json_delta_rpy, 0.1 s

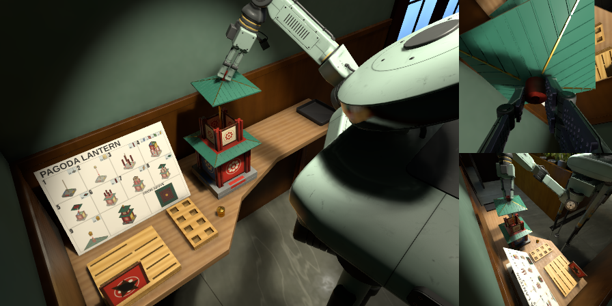R 729 -176 449, 29 38 -88, -79 62 0, 25. Base. Camera 56 422 889, 56 -50 -66, -69 -73 -4

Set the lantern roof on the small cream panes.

{"arm": {"position": {"x": 1.0, "y": 5.6, "z": -8.4}, "rotation": {"roll": 0.1, "pitch": 0.0, "yaw": 2.3}, "grip": 0.12}}
